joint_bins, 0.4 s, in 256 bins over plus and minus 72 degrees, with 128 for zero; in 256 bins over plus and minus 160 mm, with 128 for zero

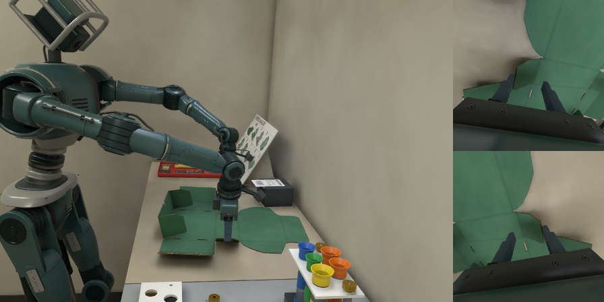R joints 83 24 -107 53 -71 65 -159, 596 -178 909, 0 22 -98, 5 -97 -22, 55. L joints 86 22 -111 62 -71 60 -142, 575 117 911, 1 -23 -97, 6 -97 23, 56. Torso joints 474. Base. Camera 617 -1209 1403, -3 97 -24, 100 5 5

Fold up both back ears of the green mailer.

127 129 135 129 135 129 125 109 127 129 135 129 133 126 125 108 128 128 128 128
